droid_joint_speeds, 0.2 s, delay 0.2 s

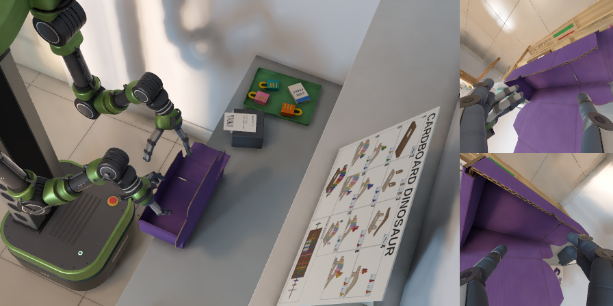R joints -24 8 126 -21 -95 -104, 529 -21 895, 31 48 -82, -67 72 17, 94, tips 0 -56 146, 12 55 147, -12 55 147. L joints -4 1 139 0 -99 -113, 481 111 919, 26 -61 -75, 69 66 -30, 126, tips 0 75 146, 12 -74 147, -12 -74 147. Torso joints 506. Base. Camera 998 -696 2471, -18 49 -85, 91 40 4

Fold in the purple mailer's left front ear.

[0.00, -0.23, -0.21, 0.10, 0.46, 0.00, 0.24, 0.000, 0.000, 0.000, 0.000, 0.000, 0.000, 0.000, 0.000, 0.000, -0.49, -0.26, 0.19, -0.96, -0.03, 0.26, 0.00, 0.000, 0.000, 0.000, 0.000, 0.000, 0.000, 0.000, 0.000, 0.000, 0.000, 0.000, 0.000, 0.00]
